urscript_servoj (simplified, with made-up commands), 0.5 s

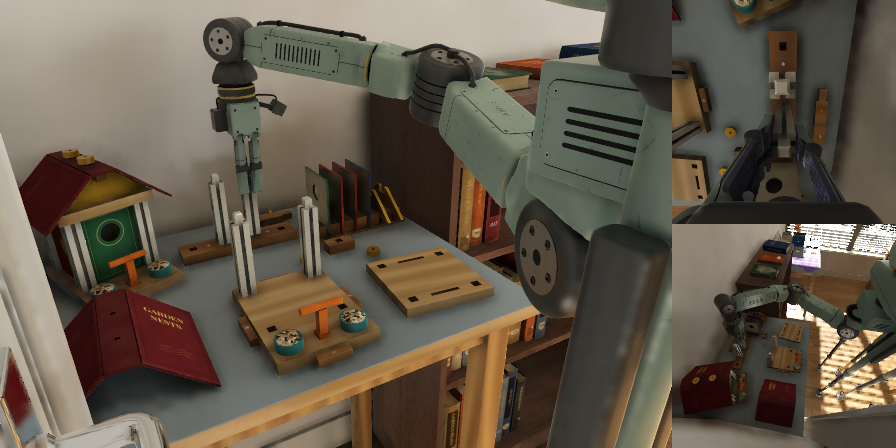R joints 21 105 -86 66 102 -100 -42, 831 142 129, 0 0 -100, 100 -2 0, 23. Torso joints 595. Base. Camera -29 385 432, 82 -40 -41, -46 -89 -4
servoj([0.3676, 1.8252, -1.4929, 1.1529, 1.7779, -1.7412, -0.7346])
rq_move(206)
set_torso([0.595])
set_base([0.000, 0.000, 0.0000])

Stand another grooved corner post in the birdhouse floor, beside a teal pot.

servoj([0.4159, 1.9390, -1.3833, 1.2806, 1.8852, -1.8421, -0.6046])
rq_move(255)
